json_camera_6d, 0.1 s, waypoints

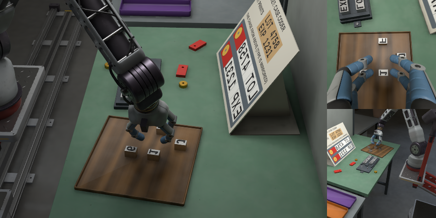R -25 56 1337, 9 47 88, 98 12 -16, 38, tips 18 -27 147, 18 27 147, -18 28 147, -18 -28 146. Camera 927, -1 -80 -60
{"arm": {"position": [-0.025, 0.056, 1.337], "rotation": [0.179, -0.875, 0.450, 0.980, 0.116, -0.163], "gripper": 0.038, "thumb": [0.018, -0.027, 0.147], "index": [0.018, 0.027, 0.147], "middle": [-0.018, 0.028, 0.147], "ring": [-0.018, -0.028, 0.146]}}

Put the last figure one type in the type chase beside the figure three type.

{"arm": {"position": [-0.023, 0.072, 1.337], "rotation": [0.178, -0.873, 0.454, 0.979, 0.113, -0.168], "gripper": 0.038, "thumb": [0.018, -0.027, 0.147], "index": [0.018, 0.027, 0.147], "middle": [-0.018, 0.028, 0.147], "ring": [-0.018, -0.027, 0.146]}}
